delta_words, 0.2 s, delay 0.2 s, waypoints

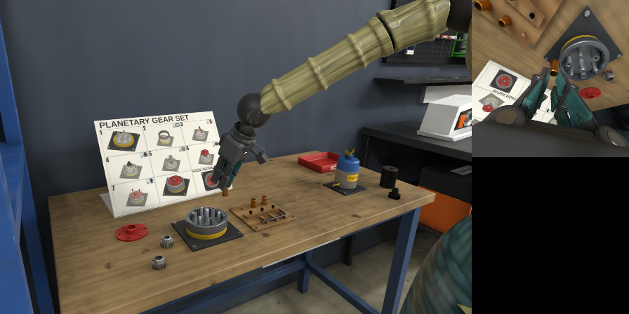R -29 339 841, -34 90 26, -59 0 -81, 14. Base. Camera 473, 1 31 95, 100 -3 0

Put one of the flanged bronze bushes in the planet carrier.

R left 62 down 15 near 78 ccw 6 close 14 B500500500
